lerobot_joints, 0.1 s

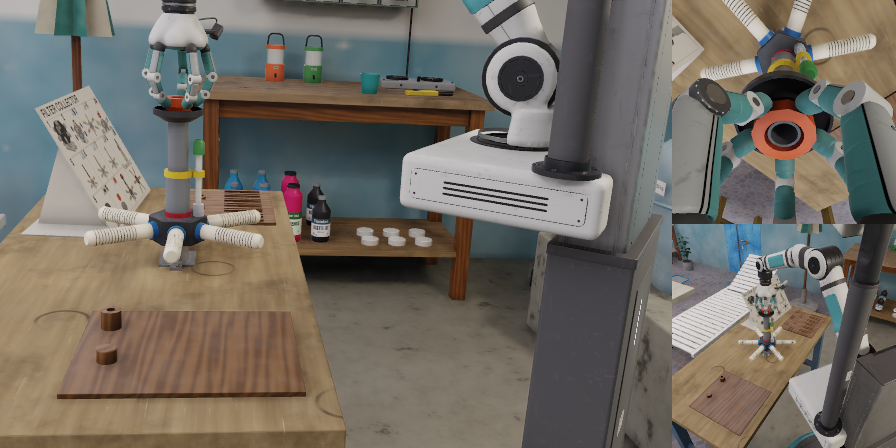R joints -10 30 83 0 67 -110, 650 110 297, 0 0 -100, -51 86 0, 44, tips 0 -29 145, 28 -10 146, 18 25 146, -17 25 145, -29 -10 146. Torso joints 667. Base. Camera -267 1235 482, 44 -85 -27, -88 -47 6
{"j1.pos": -10.5, "j2.pos": 30.1, "j3.pos": 83.1, "j4.pos": 0.1, "j5.pos": 66.7, "j6.pos": -110.0, "grip.pos": 28, "thumb_x.pos": 0.0, "thumb_y.pos": -29.2, "thumb_z.pos": 145.2, "index_x.pos": 28.2, "index_y.pos": -10.0, "index_z.pos": 145.7, "middle_x.pos": 17.5, "middle_y.pos": 24.5, "middle_z.pos": 145.9, "ring_x.pos": -17.2, "ring_y.pos": 25.2, "ring_z.pos": 145.4, "little_x.pos": -28.5, "little_y.pos": -9.5, "little_z.pos": 145.6, "t1.pos": 667.4, "forward.pos": 0.0, "left.pos": 0.0, "turn_left.pos": 0.0}

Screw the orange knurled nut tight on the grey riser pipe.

{"j1.pos": -10.5, "j2.pos": 30.1, "j3.pos": 83.0, "j4.pos": 0.1, "j5.pos": 66.9, "j6.pos": -83.5, "grip.pos": 18, "thumb_x.pos": 0.0, "thumb_y.pos": -5.2, "thumb_z.pos": 132.2, "index_x.pos": -6.8, "index_y.pos": 3.0, "index_z.pos": 122.7, "middle_x.pos": -4.6, "middle_y.pos": -6.5, "middle_z.pos": 121.8, "ring_x.pos": 2.8, "ring_y.pos": -4.8, "ring_z.pos": 123.4, "little_x.pos": 6.5, "little_y.pos": 2.5, "little_z.pos": 122.6, "t1.pos": 667.5, "forward.pos": 0.1, "left.pos": -0.1, "turn_left.pos": 0.0}
